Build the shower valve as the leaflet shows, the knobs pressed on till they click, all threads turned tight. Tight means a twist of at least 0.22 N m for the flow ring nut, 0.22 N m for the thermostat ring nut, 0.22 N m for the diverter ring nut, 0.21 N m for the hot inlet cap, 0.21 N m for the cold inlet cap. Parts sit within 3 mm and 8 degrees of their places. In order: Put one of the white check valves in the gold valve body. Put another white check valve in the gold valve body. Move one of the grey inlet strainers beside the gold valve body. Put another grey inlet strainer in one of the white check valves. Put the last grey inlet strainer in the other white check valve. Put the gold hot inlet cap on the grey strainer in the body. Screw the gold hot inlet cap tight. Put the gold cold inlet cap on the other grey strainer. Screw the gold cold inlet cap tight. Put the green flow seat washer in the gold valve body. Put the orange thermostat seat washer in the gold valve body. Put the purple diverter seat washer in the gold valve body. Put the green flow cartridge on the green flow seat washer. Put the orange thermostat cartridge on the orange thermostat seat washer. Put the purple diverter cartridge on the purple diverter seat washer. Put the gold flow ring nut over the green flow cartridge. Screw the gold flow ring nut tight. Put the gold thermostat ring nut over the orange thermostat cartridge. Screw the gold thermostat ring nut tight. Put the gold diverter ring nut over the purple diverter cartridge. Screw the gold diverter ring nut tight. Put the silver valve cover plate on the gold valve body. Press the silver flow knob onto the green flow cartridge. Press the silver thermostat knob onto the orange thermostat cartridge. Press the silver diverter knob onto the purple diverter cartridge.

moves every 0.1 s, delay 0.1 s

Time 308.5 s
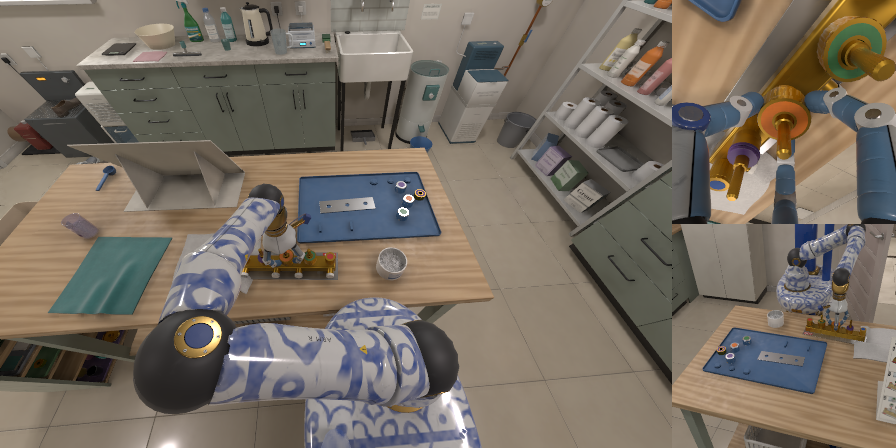C554 R466663342500600500515500401040t500471646i526514646m478515645e465575264 E496554

R500497501501475501500t500498500i501500500m498501500
R500494500500456500500t500497500i501500500m498501500e509485505
R500493500500448499500t500497500i502501500m497501500e512482506
R500494500500446500500i502501499m498501500e514480507
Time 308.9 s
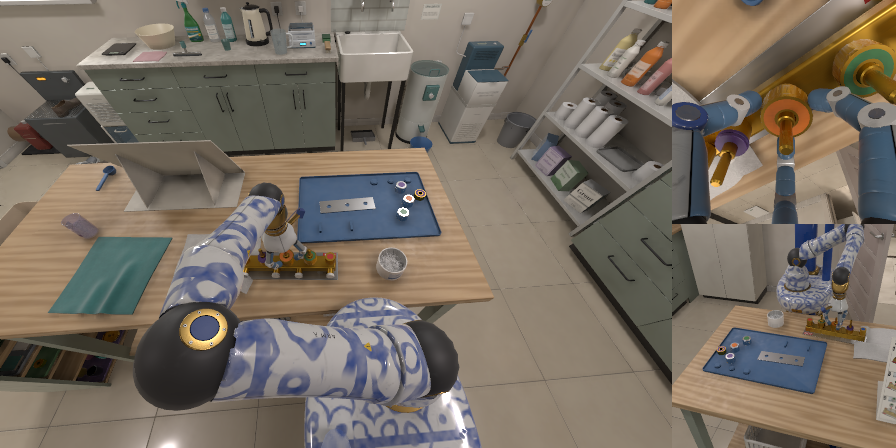C554 R466662342499600500550501413046t500469646i528516646m476516645e467571265 E496554

R501496500500446500500t500498500m497501500e514481508
R501498500500447500500i501500500e514482509
R500499500500447500500t500498501i500501501m497501501
R500499500500446500500i501501501m497501501
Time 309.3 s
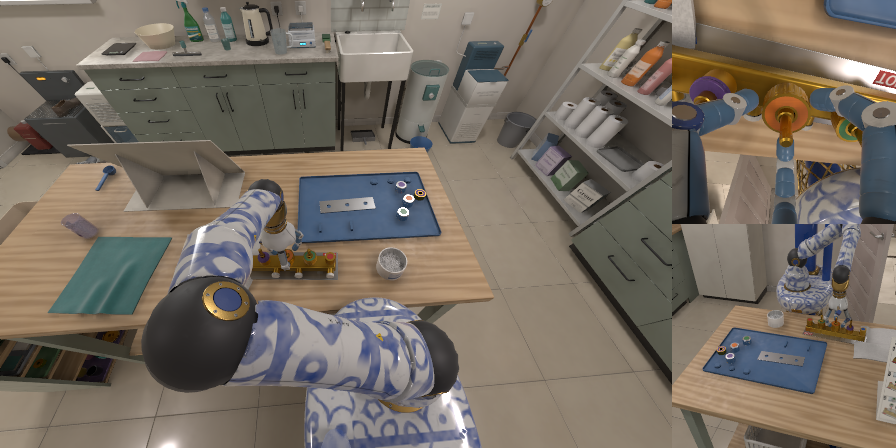C554 R466660342500600500599500489051t500466646i530517646m473517645e475560270 E496554

R500499500500446500500e514485511
R500500500500447500500t500499500
R500500500500447500500m499500500
R500499500500447501500e515488511
